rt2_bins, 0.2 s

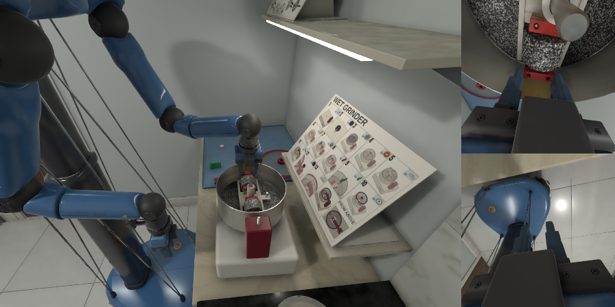R 204 -216 74, -1 0 -100, 0 -100 0, 26. L 505 -7 214, 1 18 -98, -100 3 0, 45. Base. Camera 409 -620 758, 4 80 -59, 100 -8 -4

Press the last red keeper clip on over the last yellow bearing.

0 128 128 128 128 128 128 186 128 128 120 128 128 128 159 128 128 128
